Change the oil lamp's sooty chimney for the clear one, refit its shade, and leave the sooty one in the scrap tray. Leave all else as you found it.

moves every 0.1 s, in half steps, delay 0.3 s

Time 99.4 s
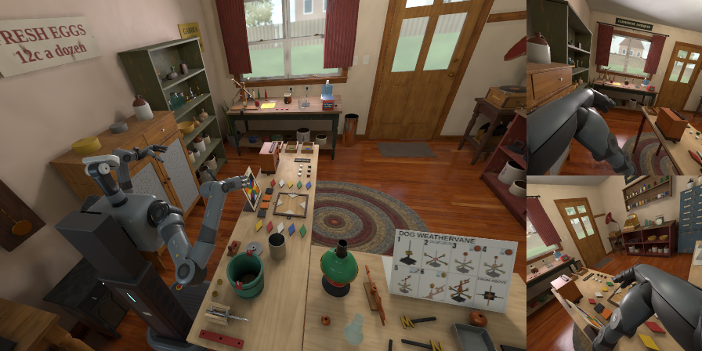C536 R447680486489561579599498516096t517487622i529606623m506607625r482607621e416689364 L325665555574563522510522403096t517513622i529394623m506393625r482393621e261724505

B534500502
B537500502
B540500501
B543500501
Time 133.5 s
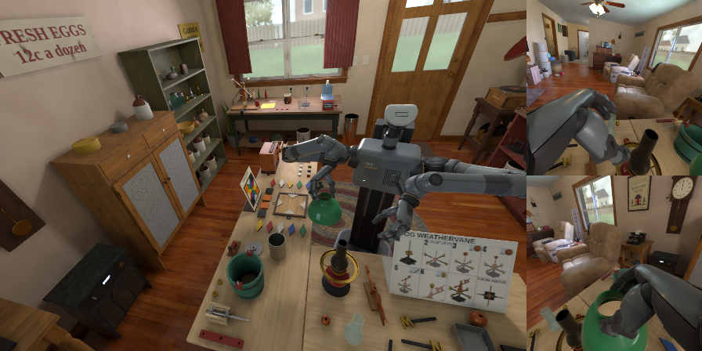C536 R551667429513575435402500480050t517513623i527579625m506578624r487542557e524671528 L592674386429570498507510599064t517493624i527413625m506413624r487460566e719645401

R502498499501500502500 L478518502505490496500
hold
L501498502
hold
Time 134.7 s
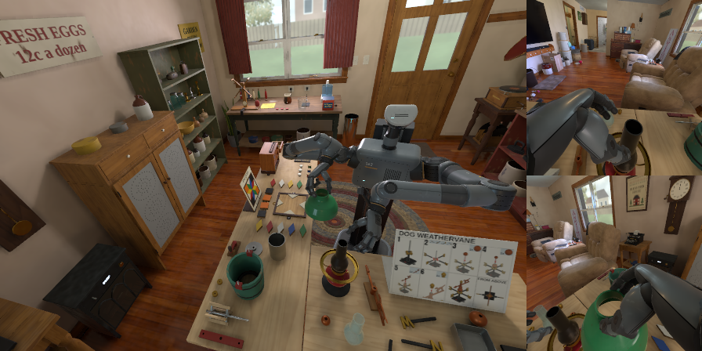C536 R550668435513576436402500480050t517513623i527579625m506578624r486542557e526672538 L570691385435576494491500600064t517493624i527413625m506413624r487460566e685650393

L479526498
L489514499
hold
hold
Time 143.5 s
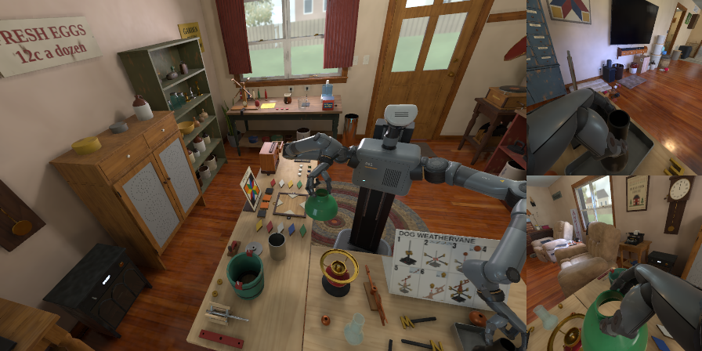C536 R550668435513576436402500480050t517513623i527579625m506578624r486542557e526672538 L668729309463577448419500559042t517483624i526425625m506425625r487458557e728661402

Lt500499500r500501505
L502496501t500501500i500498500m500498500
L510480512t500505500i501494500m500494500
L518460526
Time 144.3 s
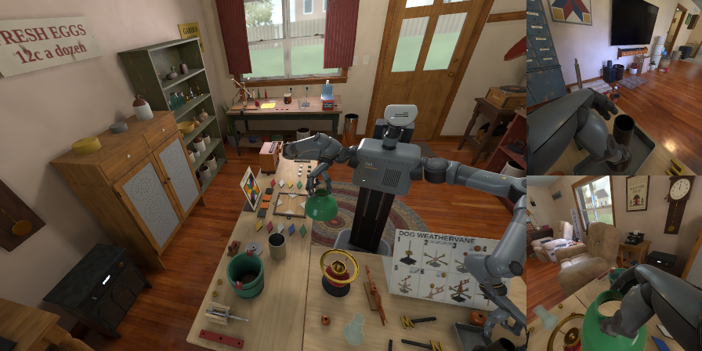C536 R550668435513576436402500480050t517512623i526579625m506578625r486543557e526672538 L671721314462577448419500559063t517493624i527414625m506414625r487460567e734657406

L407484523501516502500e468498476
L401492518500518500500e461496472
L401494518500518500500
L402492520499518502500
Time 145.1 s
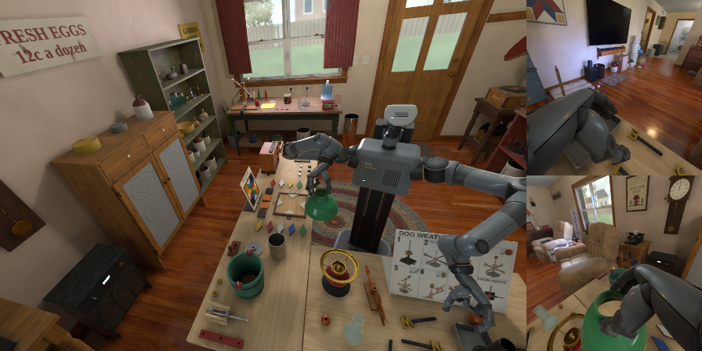C536 R550668435513576436402500480050t517512623i526579625m506578625r486543557e526672538 L639712325451576457434500575064t517493624i527413625m506413625r487460567e725656401

L402500520499518502500
L404500520499518502500
Rt504525496 L404500520498518501500
L403500518498518501500e434504488
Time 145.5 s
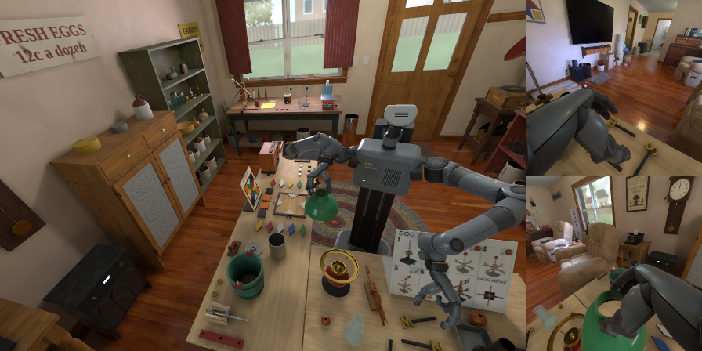C536 R550668435513576436402500480050t517512623i526579625m506578625r486543557e526672538 L615712330445576465446500584064t517493624i527413625m506413625r487460567e710659394

L401502518499518502500
L406502519501518502500
L423502516501514502500
L447500511498510501500
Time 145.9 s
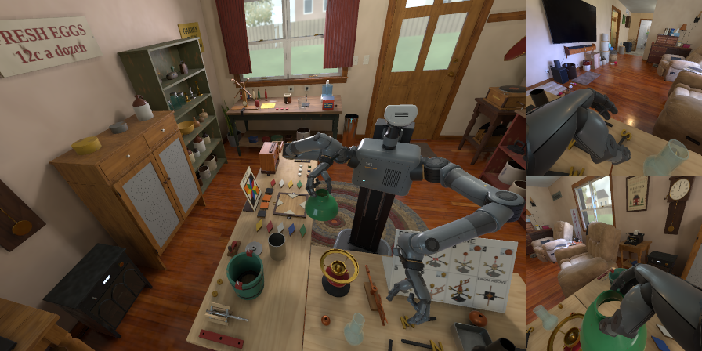C536 R550668435513576436402499480050t518512624i526579625m506578625r486543557e526672538 L596712333441575471456500590064t517493624i527413625m506413625r487460567e699660391

L473500506
hold
L502500499501500502500
L502500501
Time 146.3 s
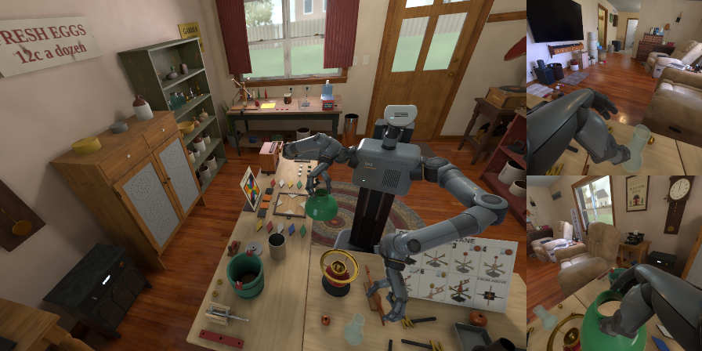C536 R550668435513576436402500480050t518512624i526579625m506578625r486543557e526672538 L580713336438575476465500594064t517493624i527413625m506413625r487460567e686663391

L500502500
L488514493
L471530487
L460542483
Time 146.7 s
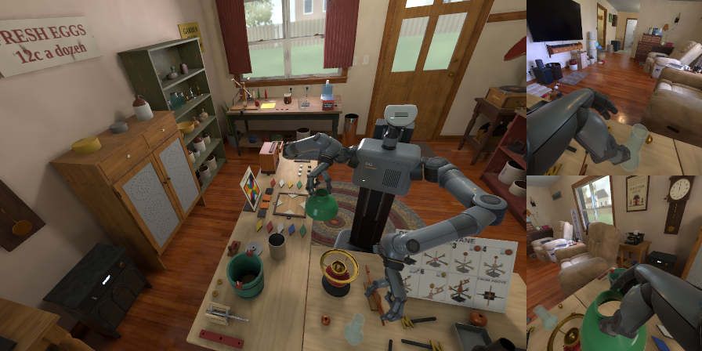C536 R550668435513576436402500480050t518512624i526579625m506578625r486543557e526672538 L580713336438575477465500594064t517493624i527413625m506413625r487460567e686663391

L455546480
L460544483
L467540487
L472532489
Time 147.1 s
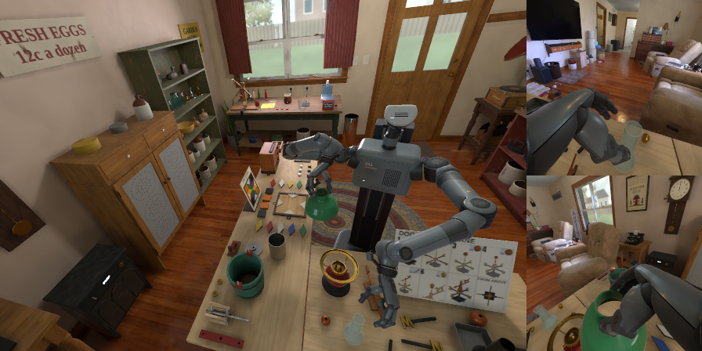C536 R550668435513576436402500480050t518512624i526579625m506578625r486543557e526672538 L572721332438575477465500594064t517493624i527413625m506413625r487460567e677668391

Rt501525496i499487498 L477526492
L488516495
hold
hold
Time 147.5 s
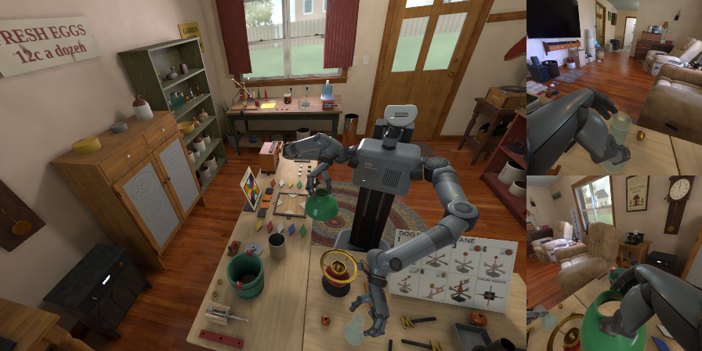C536 R550668435513576436402500480050t518512624i526579625m506578625r486543557e526672538 L565729330438575477465500594064t517493624i527413625m506413625r487460567e668673394

L502498501
Lt500498500i500502500m500503500
L502498501t500496500m500502500
L503498503t501488499i500505500m500506499r500500498
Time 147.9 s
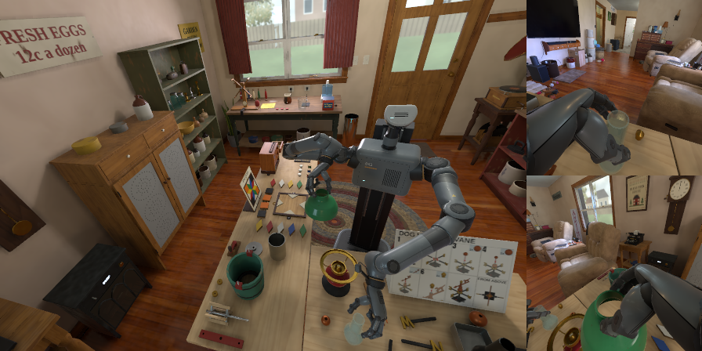C536 R550668435513576436402500480050t516512624i526579625m506578625r486543557e526672538 L565729330438575477465500594063t517493624i527413625m506413625r487460567e667674394

Rt504525496 L503500503t500497500m500504500r500499500
Lt500496500i500505500m500505500
Lt500497500i500505500m500504501r500500501
Li500505500m500505500
Lt500497500i500505500m500505500
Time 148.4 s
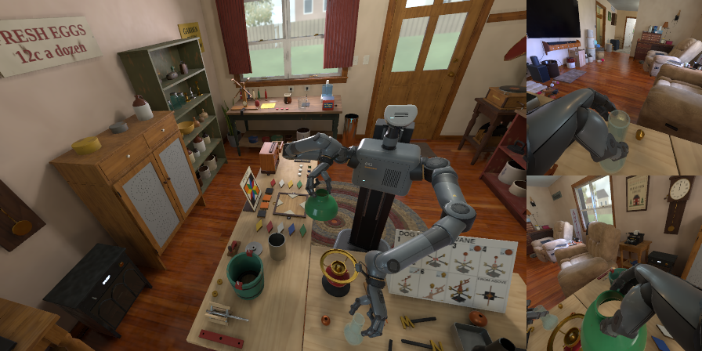C536 R550668435513576436402500480050t516512624i526579625m506578625r486543557e526672538 L565729330438575477465500594051t517485623i527418625m506418624r487460566e668673394

Lt500497500i500505500m500505500
Lt500496500i499505500m500505500
Li499506500m500505500
Lt500496500i499506500m500505500
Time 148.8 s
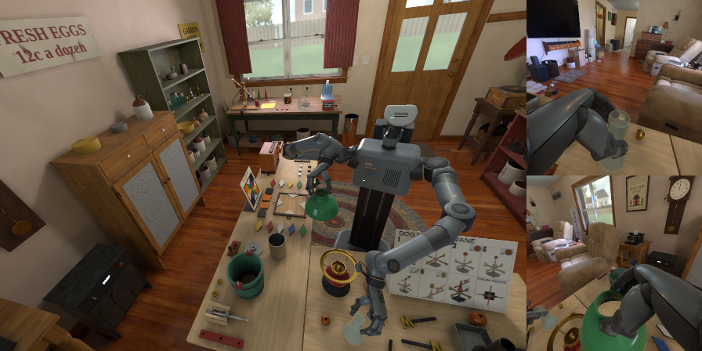C536 R550668435513576436402500480050t517512624i526579625m506578625r486543557e526672538 L566729330438575477465500594042t517483624i526424625m506425625r487460567e668674393

Lt500499500i500502500m500501500
Lt501487497i500506498m500505498r500500498
Lt502475494i499511497m500510496r500500497
Lt502470491i499514496m500513495r500500497
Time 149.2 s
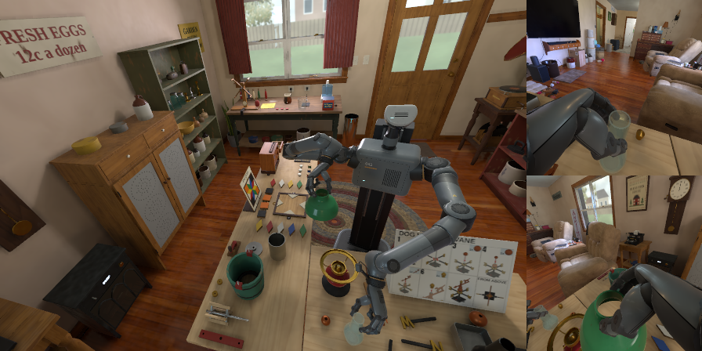C536 R550668435513576436402500480050t517512624i526579625m506578625r486543557e526672538 L566729330438575477465500594035t517481624i526429625m506430625r487460567e668674393

L501494502i499514496r500500497
L501476502t503471491i499516496m500515495r500500497
L501452504r500500497
L500426515500504500500r500500497
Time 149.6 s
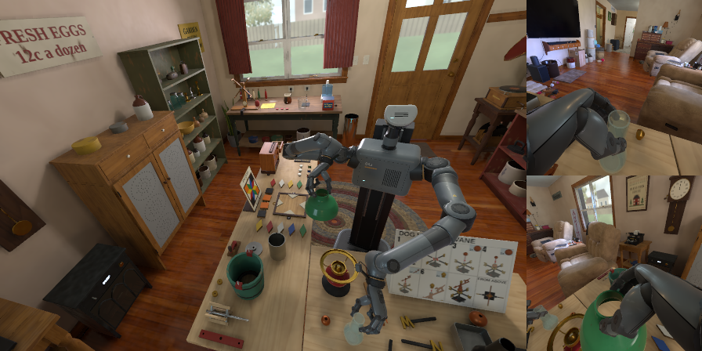C536 R550668435513576436402500480050t517512624i526579625m506578625r486543557e526672538 L566729330438575477465500594032t517478623i526430625m506430624r487460564e668673393

L500410529500506500500
L500402535500508500500r500499497
L500404537500508500500
L499404540500508500500
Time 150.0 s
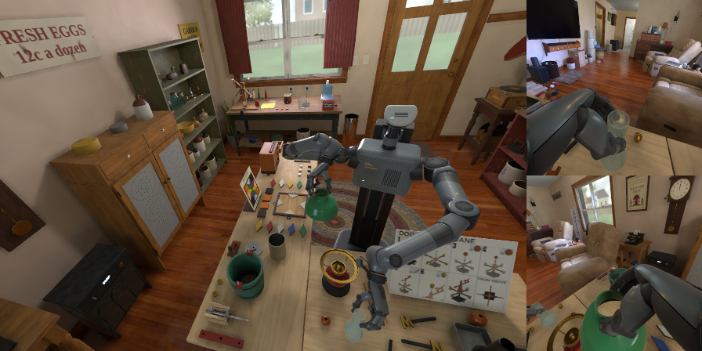C536 R550668435513576436402500480050t517512624i526579625m506578625r486543557e526672538 L565718332437575478466500594032t516478623i526430625m506430624r487460560e671667393

L498408544499508498500r500499499
L498416557499510498500
L498428573500510500500
L500448585500510500500
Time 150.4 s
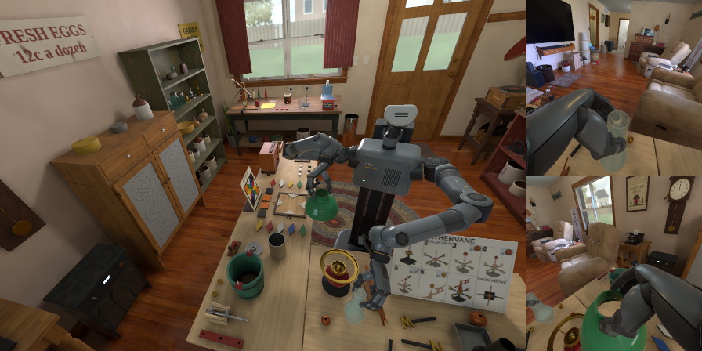C536 R550668435513576436402500480050t517512624i526579625m506578625r486543557e526672538 L565697341436575481472500596032t516478623i526430625m506430624r487459557e676657393

L498466594502512499500
L497486599502512499500
L498498601500512500500
L497510597500512500500
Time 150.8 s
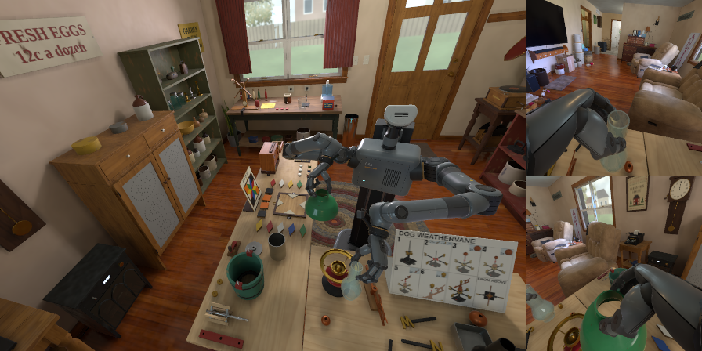C536 R550668435513576436402500480050t517512624i526579625m506578625r486543557e526672538 L565683358435575486479501598032t516478623i526430625m506430624r487458557e680651393

L497518588502510499500
L498532559502506499500
L501540527
L502530508
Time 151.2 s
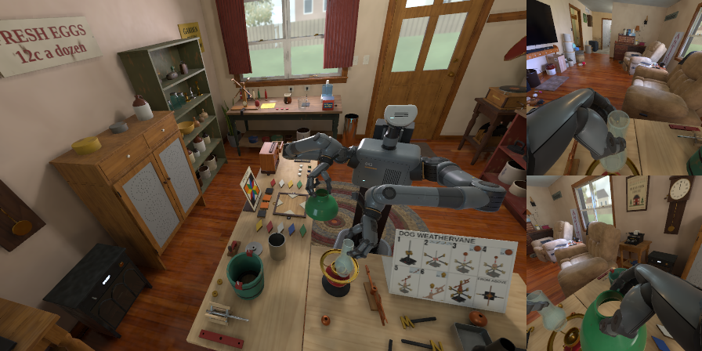C536 R550668435513576436402500480050t517512624i526579625m506578625r486543557e526672538 L564684379434575492488500599032t516478623i526430625m506430624r487458557e679649394

hold
hold
hold
L503512503
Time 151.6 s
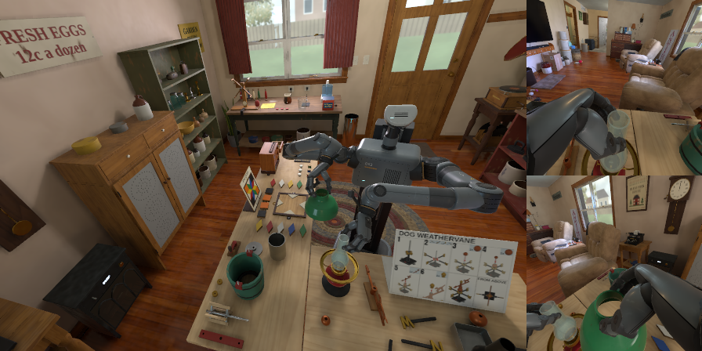C536 R550668435513576436402500480050t517512624i526579625m506578625r486543557e526672538 L564691385434575493489500599032t517478623i526430625m506430624r487458557e679651394

L506526505t505470491r500499499
Rt502525496m500488497 L505528503
L502520501
L501518502
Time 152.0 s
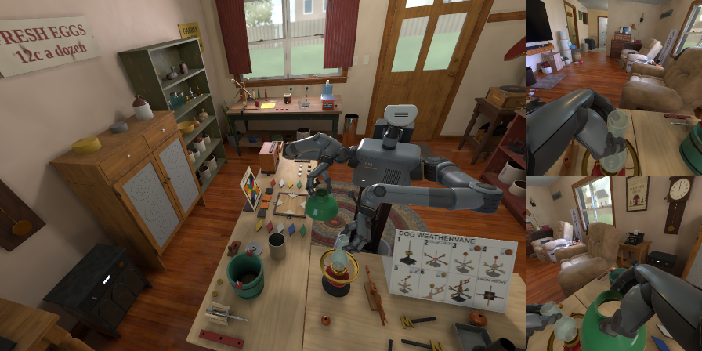C536 R550668435513576436402500480050t517512624i526579625m506578625r486543557e526672538 L564693385434575493489500599032t517478623i526430625m506430624r487458557e679652393

L501518502
hold
hold
L502506501t502477494i499512497m500511496
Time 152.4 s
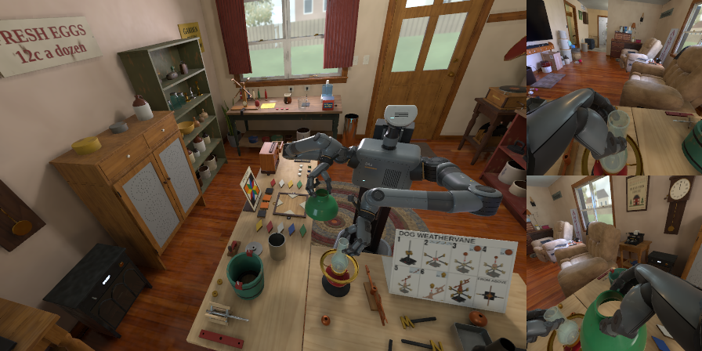C536 R550668435513576436402500480050t517512624i526579625m506578625r486543557e526672538 L564697386434575493490500599032t518478624i526430625m506430624r486457556e679653393

Lt501492499i500504499m500504499
Lt500501500i500499500m500499500
Lt500501500i500499500m500499500
Lt500501500i500498500m500498500
Lt500502500i500498500m500498500
Lt500505500i501495500m500495500r500501502
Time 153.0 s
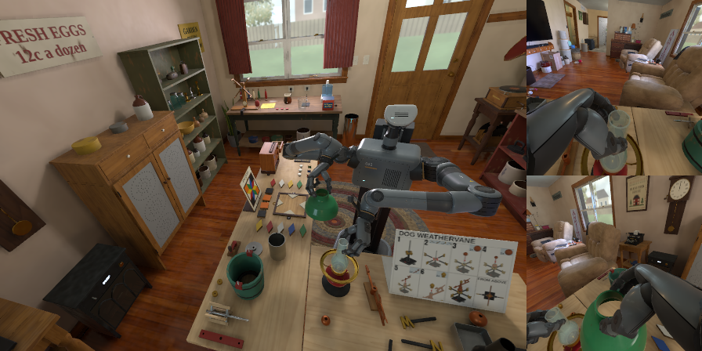C536 R550668435513576436402500480050t517512624i526579625m506578625r486543557e526672538 L564698386434575493490500599035t518480624i526428625m506429624r486457556e679654393

Lt499508500i501491500m500491500r500501505
Lt499506500i501493500r500501505
Lr500501505
Lm500499500r500501505
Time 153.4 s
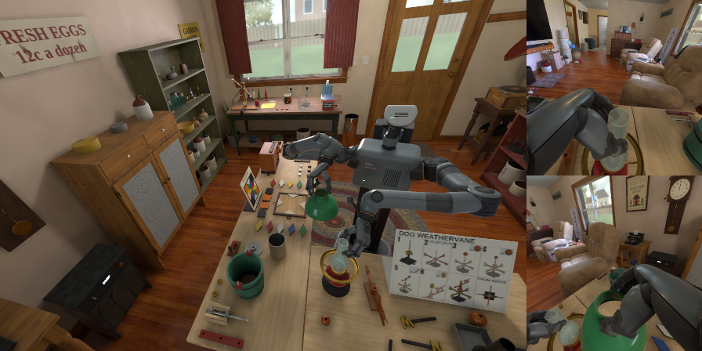C536 R550668435513576436402500480050t517512624i526579625m506578625r486543557e526672538 L564699386434575493490500599040t518482624i526425625m506426625r486457556e679654393

Lt499500500r500501505
R501498498 L504496499t499502500i500498500m500498500
R505494482 L517478501t500505500i501494500m500494500
R512488461 L532460503t500505500
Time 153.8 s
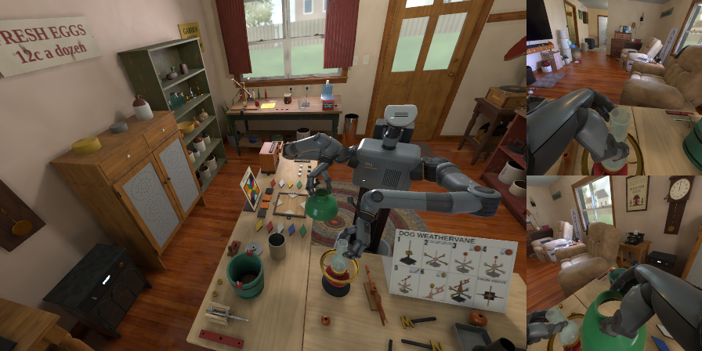C536 R550668435513576436402500480050t517512624i526579625m506578625r486543557e526672538 L565698386434575493489500599053t517488624i527419625m506419625r487459564e679654393

R518482439499500498500e486482423 L551448502i500497500
R521478423e486496396 L565448500
R525480414e494502381 L579462494501502502500
R527482413 L591480490499502504500
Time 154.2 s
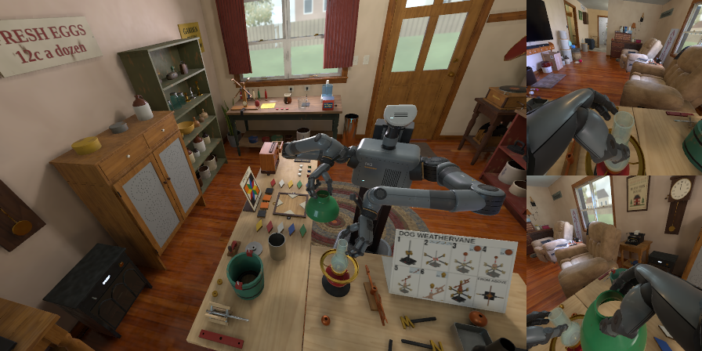C536 R551667429513576436402500480050t517512624i526579625m506578625r486543557e524668529 L569693386434575493489500599063t517492624i527413625m506414625r487459566e685650393

R527486413 L600494487
R525492416 L602502487501500504500
R524500418 L601504488502500506500
R521510423 L594504487499500504500
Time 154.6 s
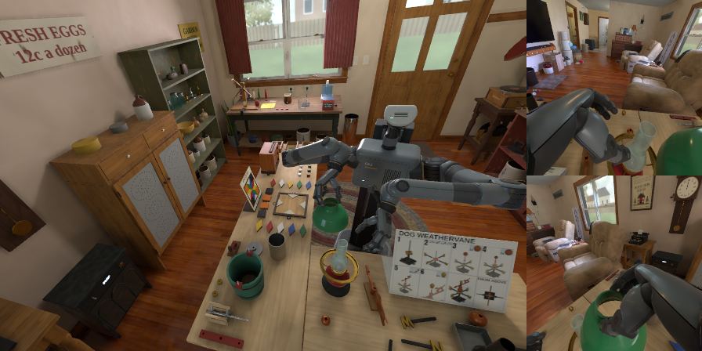C536 R556663410513576436402501480050t517512624i526579625m506578625r486543557e524668504 L587686385433574493490500600064t517493624i527413625m506413625r487459566e706648396

R515532437 L578502488499500502500
R510552455 L556502492501502502500
R503564476 L529500498
R500568492 L508500500500500500500
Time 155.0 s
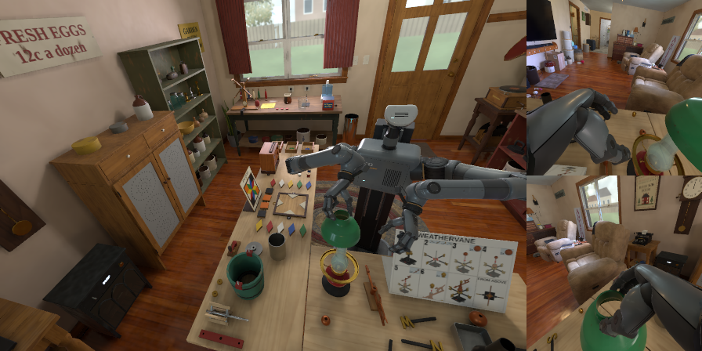C536 R561665393513576436402500480050t517512624i526579625m506578625r486543557e529668489 L608687382430571493490500599064t517493624i527413625m506413625r487459566e729649406

R498558501e495534512
R499544502
R501522502
hold
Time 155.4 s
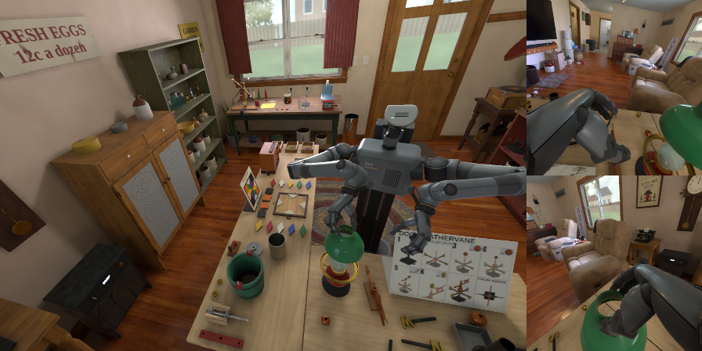C536 R562679388513576436402500480050t517512624i526579625m506578625r486543557e529674490 L614687381430571493491500600064t517493624i527413625m506413625r487459566e734648409

hold
hold
hold
hold
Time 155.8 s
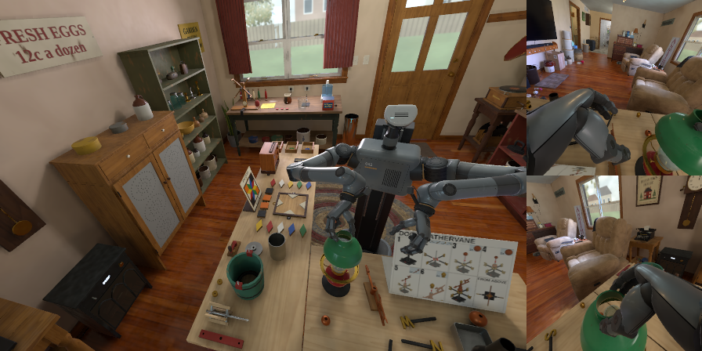C536 R562684388513576436402500480050t517512624i526579625m506578625r486543557e529676490 L614687381430571493491500600064t517493624i527413625m506413625r487459566e733648409

R501518502501500502500
R501542502503500503500
R498558501
R498564501
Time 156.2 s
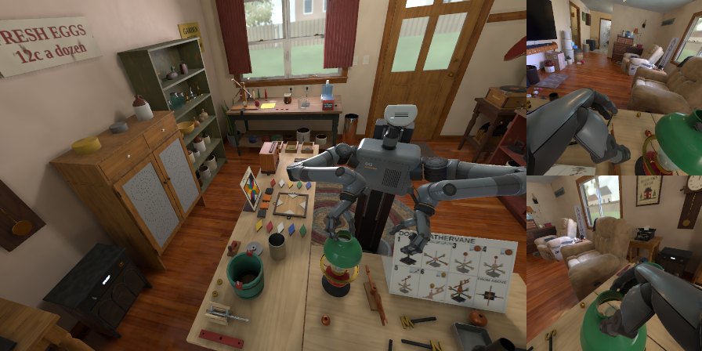C536 R562684388513575436402500480050t517512624i526579625m506578625r486543557e529676490 L614687381430571493491500600064t517493624i527413625m506413625r487459566e733648409

R498566501
R501564502
R502554501
R502540501
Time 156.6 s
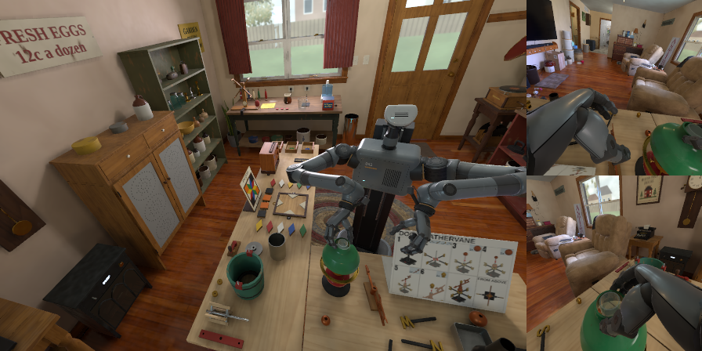C536 R562697388512577437402499480050t517512624i526579625m506578625r486543557e528680492 L614687381430571493491500600064t517493624i527413625m506413625r487459566e733648409

R501530502
R500520500
R501512502
hold
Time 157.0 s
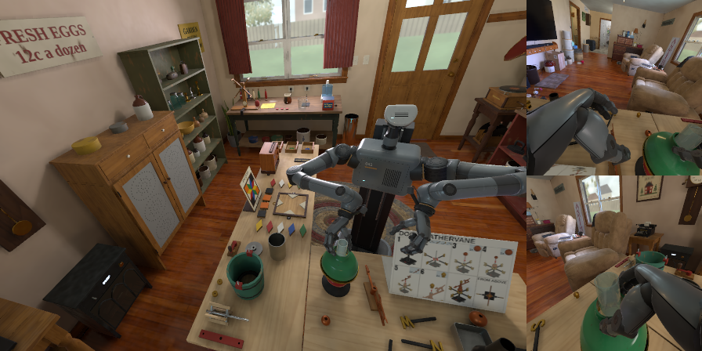C536 R562709388512576437402499480050t517512624i526579625m506578625r486543557e528685494 L614687381430571493491500600064t517493624i527413625m506413625r487459566e733648409

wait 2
R500502500t501513499i500493499m500494498
Rt499500500i500499500m500499500
Rt500499500i500501500m500501500
Rt500499500i500502500m500502500
Rt500499500i500502500m500502500
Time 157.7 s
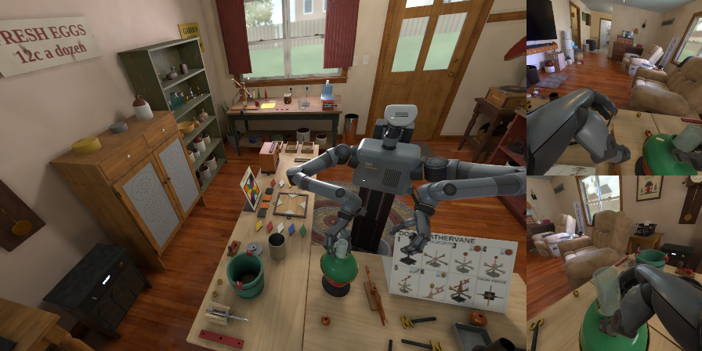C536 R562710388512576437402499480052t517511624i527580625m506579625r486543557e528686494 L614687381430571493491500600064t517493624i527413625m506413625r487459566e733648409

Rt500498500i500503500m500503500
Rt500493500i501508500m500509500r500498504
Rt500494500i501507500r500497506
Ri500504500r500498507
Rt499499500r500499506
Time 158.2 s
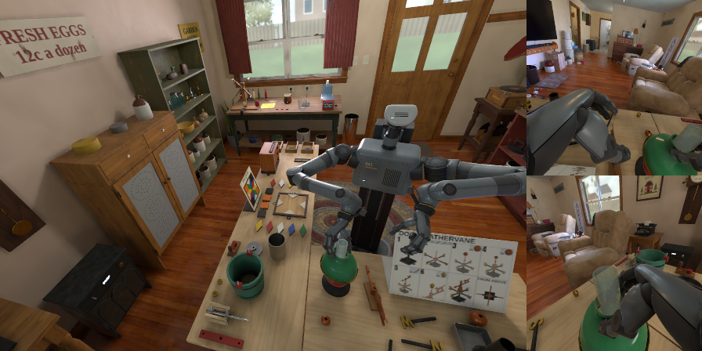C536 R562711388512577437402499480057t517509624i527583625m506582625r486543557e528686494 L614687381430571493491500600064t517493624i527413625m506413625r487459566e733648409

R498488509t499496500i500505500m500505500
R495468526t500496500m500505500
R493450542r500500501e491482526
R492440550
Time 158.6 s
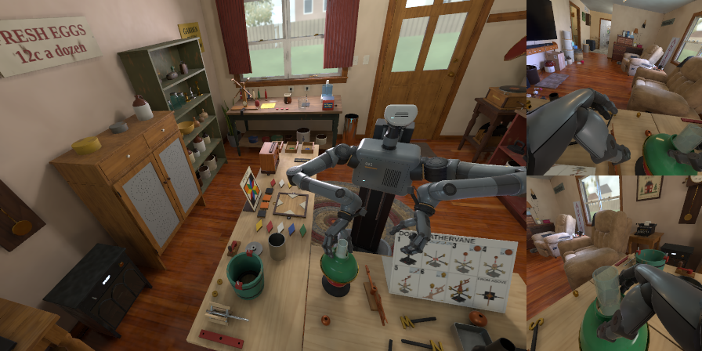C536 R562710388512577437402499480069t517503624i527589625m506589625r487540565e528685495 L614687381430571493491500600064t517493624i527413625m506413625r487459566e733648409

R490436553
R490432553
R491438548502500501500
R493450542
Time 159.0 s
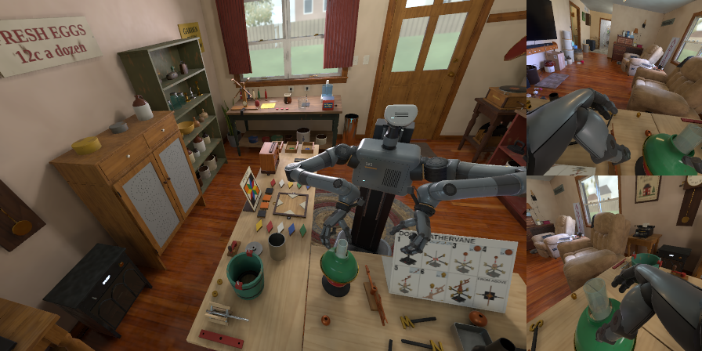C536 R560699397512576437402499480077t517500624i528594625m506594625r487540566e525680503 L614687381430571493491500600064t517493624i527413625m506413625r487459566e734648409

R496466528
hold
hold
R499500498
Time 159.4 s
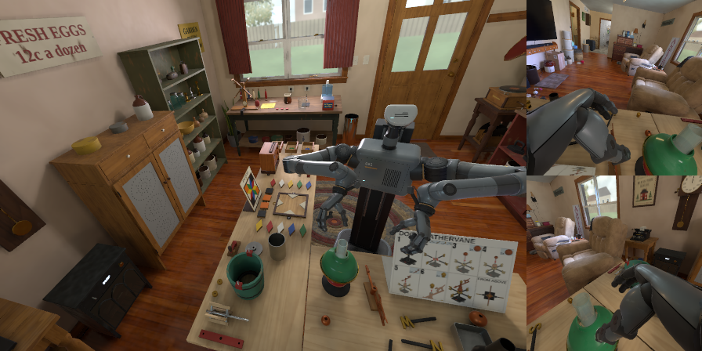C536 R559688406512577437402499480078t517500624i528594625m506594625r487540566e524675508 L614687381430571493491500600064t517493624i527413625m506413625r487459566e734648409

hold
hold
hold
hold
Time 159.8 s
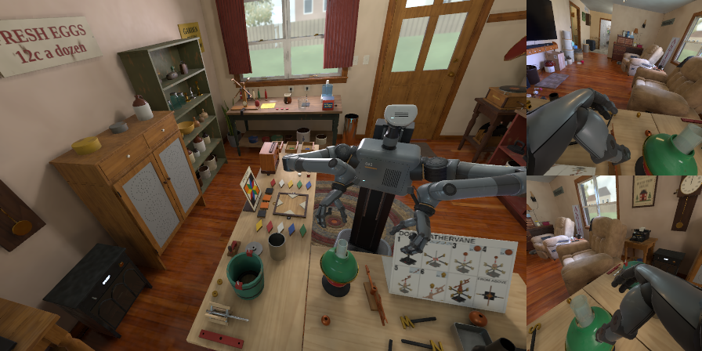C536 R558686408512577437402499480078t517500624i528594625m506594625r487540566e524674509 L614687381430571493491500600064t517493624i527413625m506413625r487459566e733648409

hold
hold
hold
hold
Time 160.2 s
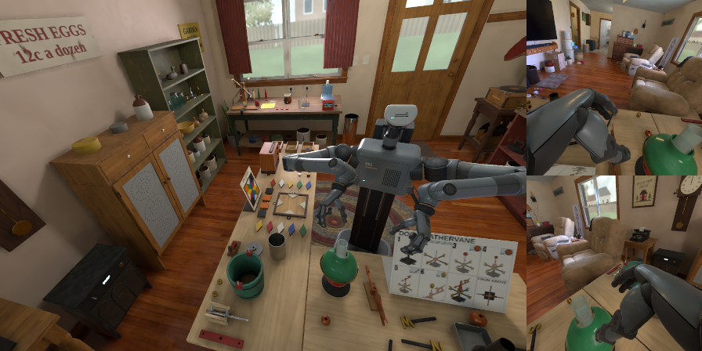C536 R558686408512577437402499480078t517500624i528594625m506594625r487540566e524674509 L614687381430571493491500600064t517493624i527413625m506413625r487459566e733648409

hold
hold
hold
hold
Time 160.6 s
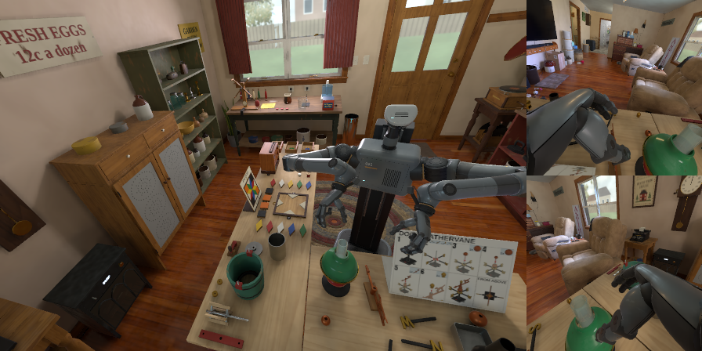C536 R558686408512577437402499480078t517500624i528594625m506594625r487540566e524674509 L614687381430571493491500600064t517493624i527413625m506413625r487459566e733648409

hold
hold
hold
hold
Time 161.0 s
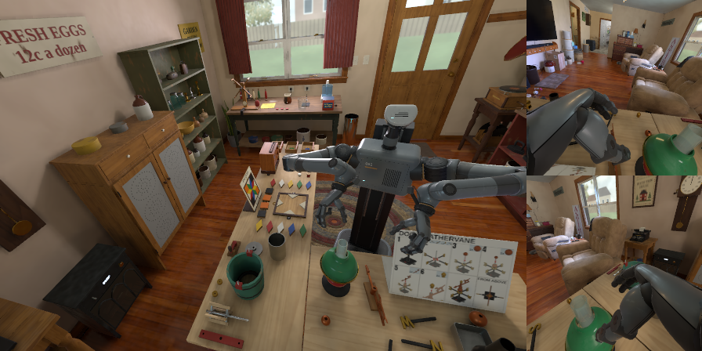C536 R558686408512577437402499480078t517500624i528594625m506594625r487540566e524674509 L614687381430571493491500600064t517493624i527413625m506413625r487459566e733648409

done
